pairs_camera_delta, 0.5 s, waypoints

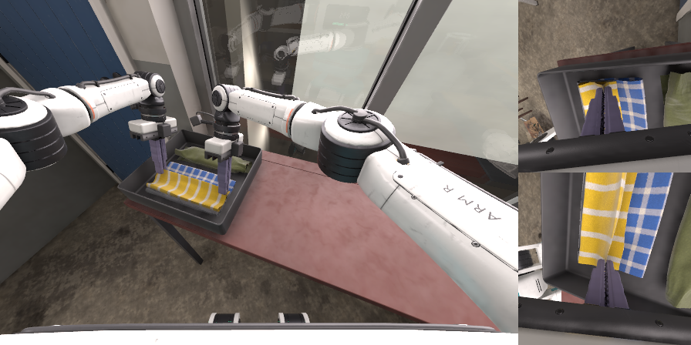R -109 51 532, -13 88 45, 32 -39 86, 2. L -333 -12 587, -13 88 45, 32 -39 86, 2. Base. Head 0 49. Camera 1281, 0 -66 -75

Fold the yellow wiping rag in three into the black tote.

R: position x=+0 y=+0 z=-3 rotation rx=-0.1 ry=+0.0 rz=+0.0 grip=+14 | L: position x=-2 y=+0 z=-3 rotation rx=-0.2 ry=+0.0 rz=+0.1 grip=+14 | base forward=+0 left=+0 turn_left=+0.0 | head pan=-0.3 tilt=+0.1
